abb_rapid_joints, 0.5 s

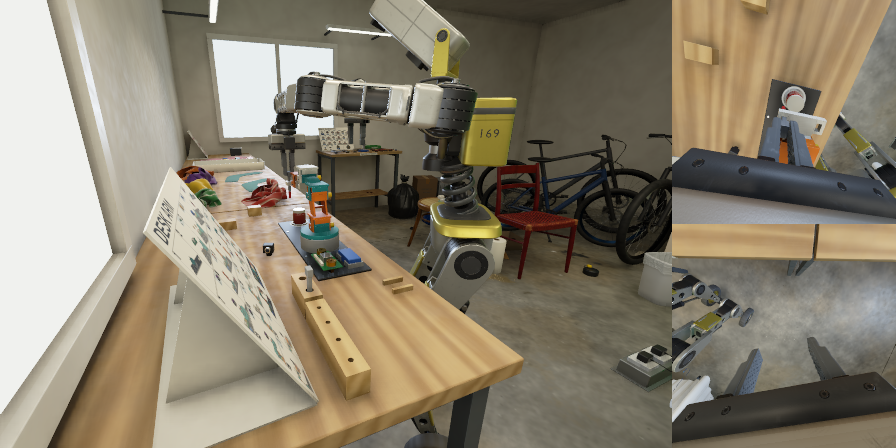R joints 87 86 -65 117 -80 109 -15, 330 -390 267, 0 0 -100, 74 -68 0, 64. L joints 97 -1 -95 60 -82 89 3, 508 -40 191, 0 0 -100, -83 -55 0, 11. Torso joints 438. Base. Camera 145 938 352, 19 -93 -32, -98 -20 -1
T_ROB_R: MoveAbsJ [86.8,86.0,-65.3,116.6,-80.2,109.0,-15.2], vmax, fine, tool0;
T_ROB_R: g_MoveTo 63.6;
T_ROB_L: MoveAbsJ [96.6,-0.5,-95.4,59.8,-81.7,88.5,3.5], vmax, fine, tool0;
T_ROB_L: g_MoveTo 10.9;
Set_torso [437.6];
Set_base [0.0,0.0,0.0];

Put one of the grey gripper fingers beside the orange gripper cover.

T_ROB_L: MoveAbsJ [95.3,-0.5,-96.1,60.0,-82.5,87.2,3.6], vmax, fine, tool0;
T_ROB_L: g_MoveTo 0.0;
